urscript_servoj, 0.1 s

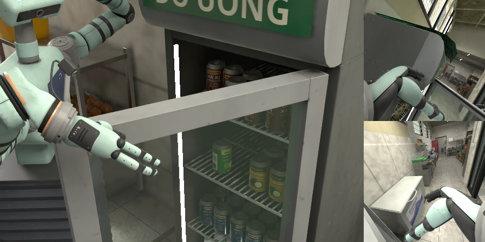R joints 21 96 30 59 -118 100 -164, 402 -648 1395, 56 55 -62, 63 -76 -11, 81, tips 13 -10 104, 17 88 105, 3 88 105. L joints 92 67 -11 136 -128 87 -71, 276 53 1519, 15 -97 -21, -98 -12 -17, 81, tips 13 10 103, 18 -89 104, 3 -89 105. Torso joints 342. Camera 485 -1222 1744, -1 89 -46, 100 0 -3
servoj([0.3643, 1.6722, 0.5316, 1.0342, -2.0652, 1.7517, -2.8561]) # right
rq_move(0) # right
set_thumb([0.013, -0.010, 0.104]) # right
set_index([0.017, 0.088, 0.105]) # right
set_middle([0.003, 0.088, 0.105]) # right
servoj([1.6016, 1.1777, -0.1958, 2.3783, -2.2260, 1.5267, -1.2362]) # left
rq_move(0) # left
set_thumb([0.013, 0.010, 0.103]) # left
set_index([0.018, -0.089, 0.104]) # left
set_middle([0.003, -0.089, 0.105]) # left
set_torso([0.342])

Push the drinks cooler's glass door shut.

servoj([0.2875, 1.6638, 0.6213, 1.1131, -2.0751, 1.8101, -2.8644]) # right
set_index([0.017, 0.087, 0.105]) # right
set_middle([0.003, 0.089, 0.105]) # right
